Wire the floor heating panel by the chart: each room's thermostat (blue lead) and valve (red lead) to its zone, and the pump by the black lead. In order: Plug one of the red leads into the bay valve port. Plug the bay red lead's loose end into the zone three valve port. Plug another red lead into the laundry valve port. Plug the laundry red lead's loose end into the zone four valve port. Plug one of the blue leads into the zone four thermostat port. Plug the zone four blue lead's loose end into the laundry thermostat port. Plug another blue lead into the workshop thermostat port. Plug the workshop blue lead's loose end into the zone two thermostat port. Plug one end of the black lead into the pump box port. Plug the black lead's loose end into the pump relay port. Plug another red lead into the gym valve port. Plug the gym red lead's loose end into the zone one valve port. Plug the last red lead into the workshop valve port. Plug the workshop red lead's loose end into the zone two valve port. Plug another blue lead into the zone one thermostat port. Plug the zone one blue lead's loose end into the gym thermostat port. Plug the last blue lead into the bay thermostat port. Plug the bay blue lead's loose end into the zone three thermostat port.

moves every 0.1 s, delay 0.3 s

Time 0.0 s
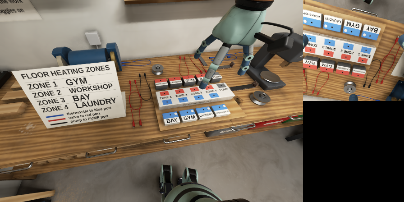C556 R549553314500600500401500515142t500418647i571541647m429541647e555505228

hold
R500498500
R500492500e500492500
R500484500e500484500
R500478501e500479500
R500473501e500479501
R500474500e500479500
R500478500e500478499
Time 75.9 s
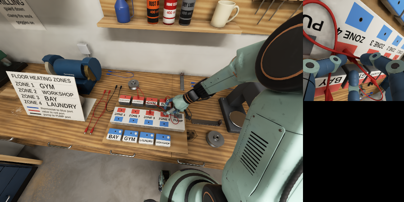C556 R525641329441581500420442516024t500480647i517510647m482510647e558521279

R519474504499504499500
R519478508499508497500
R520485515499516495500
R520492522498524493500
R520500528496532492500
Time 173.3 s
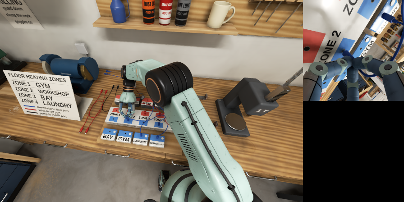C556 R465643321491574433489432427001t500490647i507503643m493503643e512554299

R500504500
R500505500
R500506501
R500507501
R500508500
R500507500
Rt500492500
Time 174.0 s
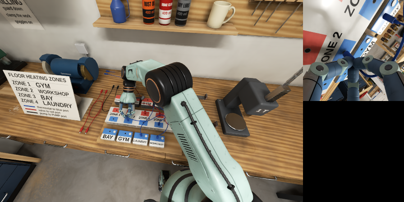C555 R465644321491574433489432427001t500491647i507504643m493504643e512555300

Rt500489499
R500503500t500491497
Rt500495499
R500502501t500502501m516493490
R500500501t500504502i484494489
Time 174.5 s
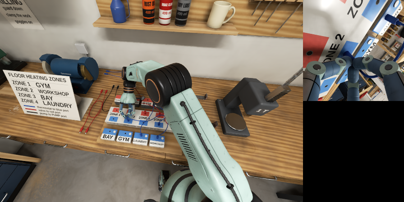C555 R465645321491574433489432427004t500486646i507503643m493503643e512556300

R500499501
R500499501
hold
hold
Rt500494500i511511504m488511504
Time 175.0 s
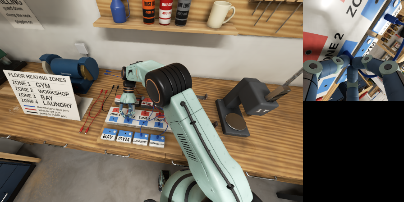C555 R465644321491574433489432427004t500485646i508501643m493502643e512555300

Ri513513505m486512505
Ri515514505m484513505
Rt500499500i507504502m493504502
Ri500499500m500499500
Ri497497499m503497499
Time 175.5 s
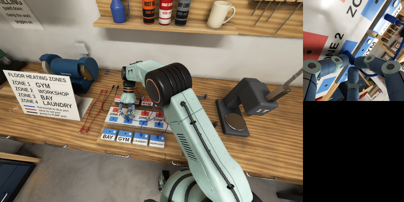C556 R465644321491574433489433427016t500481646i513508645m487508645e512555299

R500499500
R501497502i498498500
R501495504i499499500
R501491508
R501486511
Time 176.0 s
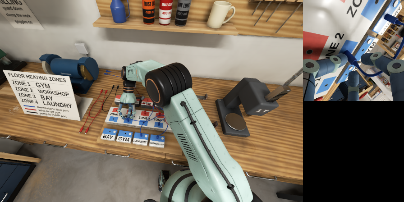C556 R465644321491574433489433427025t500480647i518511647m482510647e512555299

R501481514
R502477518
R501476521502500500500
R499477524505500499500
R496479528510500498500
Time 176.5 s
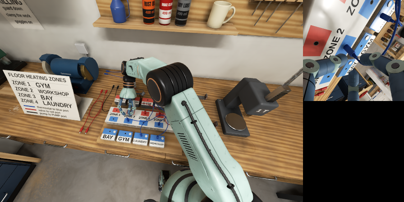C556 R466638326491574433489433427024t500480647i517510647m482510646e513556300

R494481533516500498500
R490485538523499498500
R487489541528499497500
R487492538528499496500
R489495532525500497500
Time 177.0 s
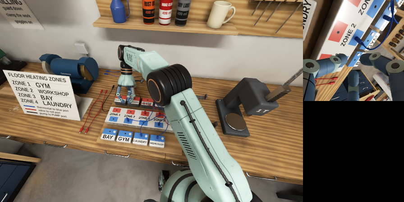C556 R465626340493583445487445418024t500480647i517510647m482510646e513557301

R492498522518500498500
R495498514512500499500
R497499507
hold
hold
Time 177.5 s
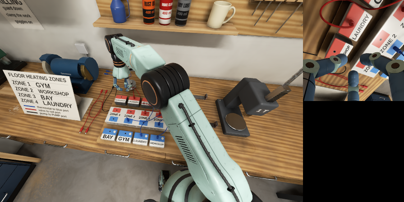C556 R460622360499599485486485402024t500480647i517510647m482510646e510554297

hold
hold
B499505500
B499512499
B499520498
B499526498
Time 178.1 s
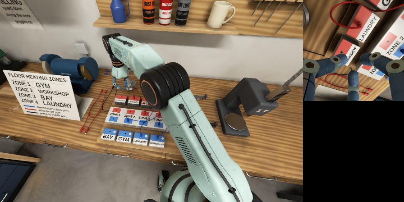C556 R459622361499600491486491401024t500480647i517510647m482510646e509553296

B498529498
B498531498
B498530498
B499527498
B499521499
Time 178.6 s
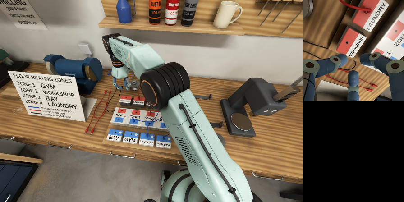C556 R459622361499600491486491401024t500480647i517510647m482510646e509553296

B499513499
hold
hold
hold
hold
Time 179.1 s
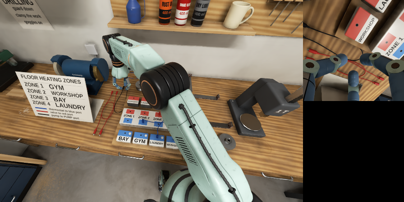C556 R460622361499600491486491401024t500480647i517510647m482510646e510553296

hold
hold
hold
R499504503503500500500
R497509508506500499500
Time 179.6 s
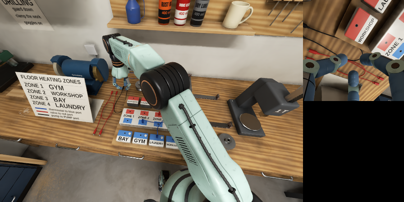C556 R459622361499600491486491401024t500480647i517510647m482510646e509553296

R495517514511500498500
R493524521516500498500
R490531529522499497500
R488534534527499497500
R487535534528499497500
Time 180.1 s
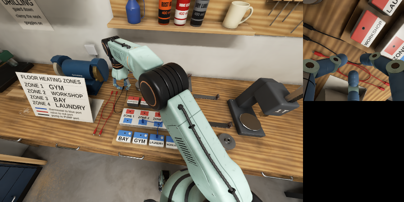C556 R458626365501600499486499401024t500480647i517510647m482510646e508553296

R488532530525500498500
R491526523519500498500
R493521516513499499500
R496514508508499500500
R499509503
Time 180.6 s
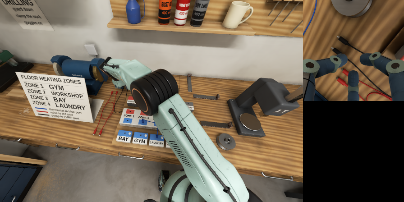C556 R453643383506591541487542410024t500480647i517510647m482510646e502558295

R500504501
hold
hold
hold
R501505503
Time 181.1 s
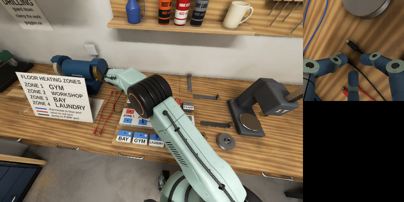C556 R451650388507585552489553416024t500480647i517510647m482510646e500562295

R501510507500501500500
R502518512
R502522515500501500500
R502523512
R501520508
R501516504
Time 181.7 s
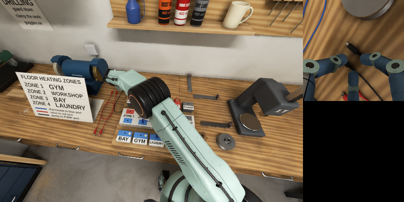C556 R452654391507585552488553416024t500480647i517510647m482510646e499567297

R500511502
R500506501
R500506500m500501501
R501506500
Ri501503501
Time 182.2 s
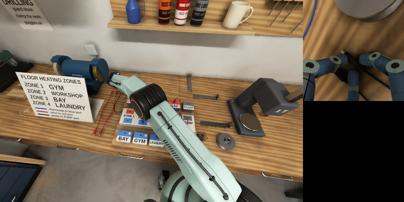C556 R452663395508585552487553416023t500480647i517509646m483509646e498577300

R501505501m499503502
Ri501505502m499504502
Ri491497501m509497501
Ri485494493m517493490
Rm516494490
Ri495500497m508497494
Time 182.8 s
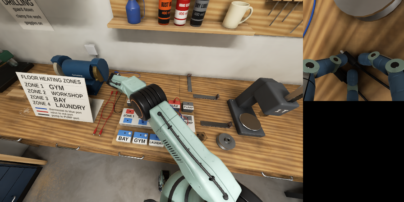C555 R452664395507585553487553416021t500480647i517507646m484507646e498577301

Rm505498497
Rt500501500m505497498
Rm505496497
hold
hold
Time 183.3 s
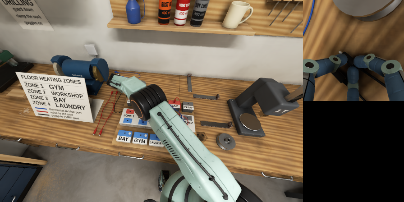C555 R452664395508585553487553416010t500480646i510503644m492504642e498577300

hold
R501496501
R501489501
R500481501i495500498m506496496
R500477500i493498497m509496494
R500484501i492496496m511495493
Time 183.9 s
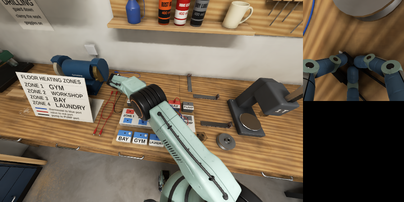C556 R452664395508585553487553416010t500480647i510504644m492503642e498577300

hold
R500500500i494498498
hold
Rm506499496
R500500500
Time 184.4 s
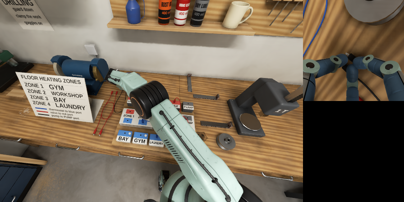C556 R452656395508585552487553416004t500481646i508502643m497499639e499572299

hold
Rt500495500
Rt500491500
hold
Rt500495500
hold
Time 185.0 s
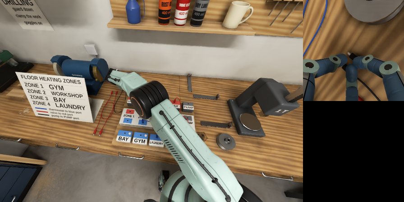C556 R452656395508585552487553416006t500479647i508503644m497498638e499572299

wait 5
Rt500505500i509507503m486512508
hold
Rt500505500
Rm494504503
Rt500503499i497498498m502499499
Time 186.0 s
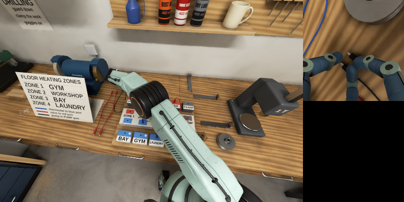C556 R452656395508585552487553416014t500474647i511506645m493503642e499572299

Rt500503500i501501500m499500500
R500499499t500504499i496498498m504497498
R500496496t500507497i492495496m508495496
R499493492t500500501i502501501m498501501
R498490488
R498487486t500497502
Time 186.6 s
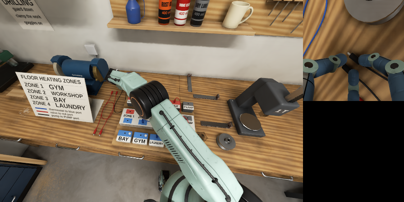C556 R452656395508585552487553416020t500480646i515509646m485509646e499572299

R498488488
R498491491
R499496495
R500499498
hold
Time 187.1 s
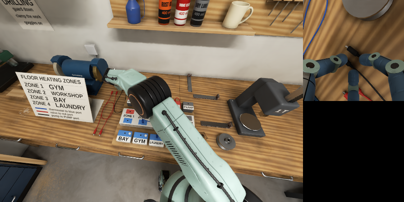C556 R451651389508585553487553416022t500481647i517510646m484509646e500564296

hold
Rt500493500
hold
hold
hold
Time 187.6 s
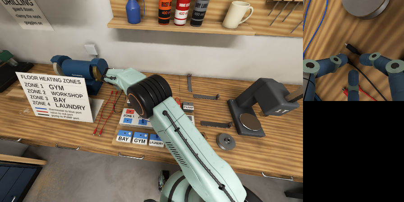C556 R451649388508585552487553416023t500480647i517510647m483509646e500562295

hold
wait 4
R500505504500499500500
R500511508
R499518513500498500500
R498522516500497500500
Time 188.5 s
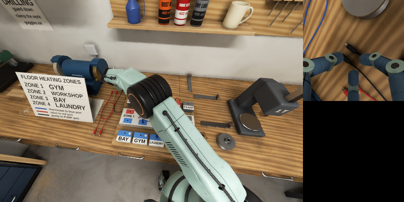C556 R451650388508585552487553416027t500474647i517510647m483509646e500562295

R499524513500497500500
R500521509
R500516505
R500512502
R500508501
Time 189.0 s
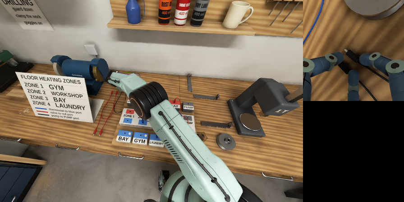C556 R451660394506585552491552415027t500474647i517510647m483509646e499573299

R500506500
Rm499502501
Ri501503501
R501505501
Rm498503501
Ri491497501m509497501
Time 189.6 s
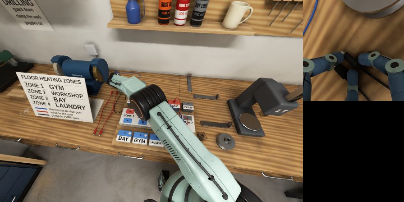C555 R450664395505585553491553416025t500474647i517507646m484507645e498578301

Ri485494493m515493493
Rm514494493
Ri493499496m507499496
Ri495501498m506501498
hold
Rm505501498
hold
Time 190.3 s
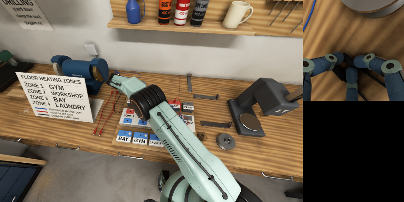C555 R451665395506585553491553416016t500474647i511503643m490503644e498578301

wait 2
R500496500
R500489500
R500481501
R500477501i495497497m505497497
R500484501i493496497m507495496
R500494501i492495496m508494496
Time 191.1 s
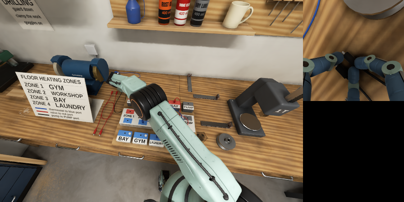C556 R451662395506585553491553416015t500474647i509505643m492505643e499576300

Ri493497497m508497496
hold
hold
hold
hold
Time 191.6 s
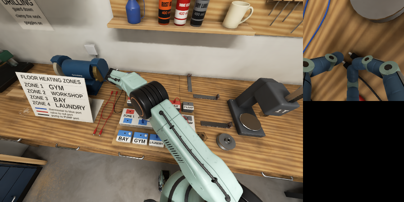C556 R451656395506585552491553416010t500474647i507502642m495502642e499573299

Rt500505500i511508504m488508505
hold
Rt500505500
Rt500503500
hold
hold
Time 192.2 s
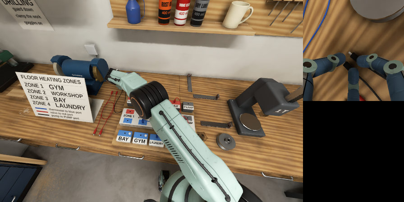C556 R451656395506585553491553416021t500478647i515508646m486508646e499573299

R500497496
R499493491
R498488487
R498487485
R499488487
R499491490
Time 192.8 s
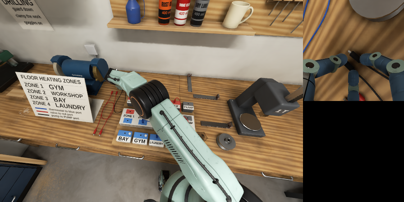C556 R451655394506585553491553416024t500480647i517510646m483510647e499570298

R500495495
R500499498
hold
hold
Rt500493500
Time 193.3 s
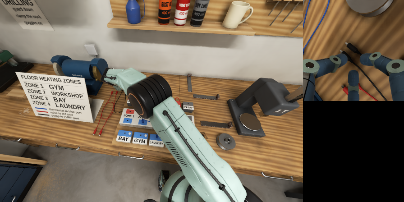C556 R450650388505585553491553416024t500480647i517510646m483510647e500562295

hold
hold
hold
hold
hold
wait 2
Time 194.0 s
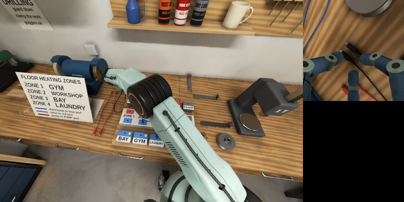C556 R450649388506585553491553416028t500473647i517510646m483510647e500562295

hold
R500505504500499500500
R500511508
R499518513500499500500
R499522516500498500500
R499523513
R500520509501499500500
R500516505
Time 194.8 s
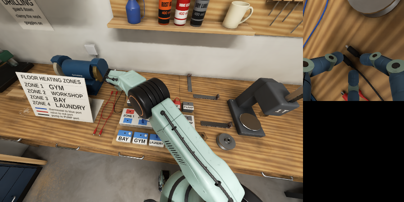C556 R450655392505585552493553415028t500473647i517510646m483510647e499567297

R500512502
R500507500
R500506500
hold
hold
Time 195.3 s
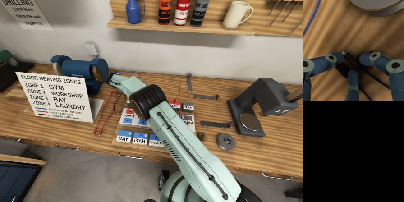C555 R450663396504585553494553416027t500473647i517509646m483509646e498577300

hold
Ri487494496m514494494
Ri486494495m515493493
Ri489495496m512494494
Ri494499498
Rm506497497
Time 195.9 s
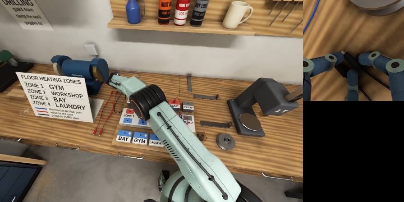C555 R449664395504585553494553416024t500473647i515507645m486507645e498578300

hold
Rm505497498
hold
hold
R500495501
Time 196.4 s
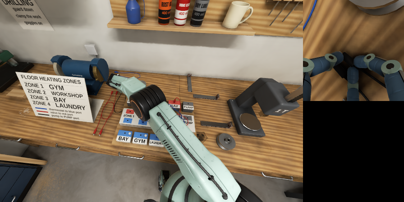C555 R450665395504585553494553416015t500473647i510503644m492504642e498578300

R500488501
R500480501
R501477501
R500484501
R500494502
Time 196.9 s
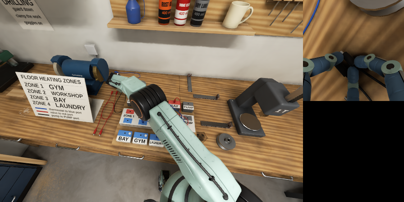C556 R450662395504585553494553416015t500473647i510504644m492504643e498576300

hold
hold
hold
hold
hold
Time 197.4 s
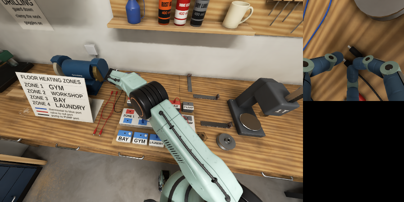C556 R450656395504585553494553416011t500473647i507503643m494502642e499573299

Rt500505500i510507504m489508505
hold
Rt500505500
Rt500503500
hold
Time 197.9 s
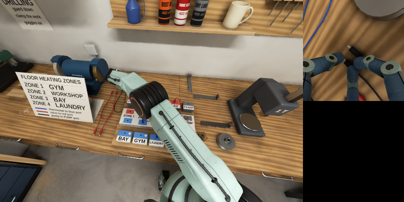C556 R450656395504585553494553416015t500476647i511506644m490505644e499573299

Rm499501500
hold
R500497496
R500493491
R499488487
R499487485
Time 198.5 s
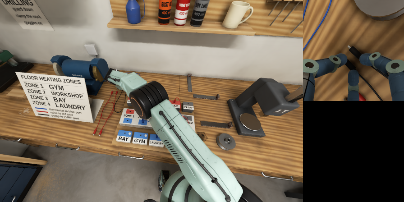C556 R450656395504585553494553416023t500480647i517510647m483510646e499573299

R499488486
R499491490
R499495495499501500500
hold
R500500500
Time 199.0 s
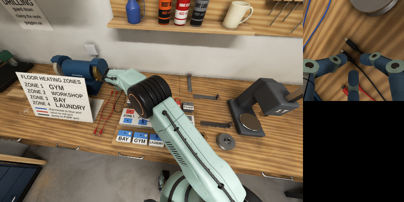C556 R449650389504584553494554416024t500480647i517510647m483510646e500563296

hold
R501501501
R501505504
R501510509500501500500
R502517515500502500500
R503522519500503500500
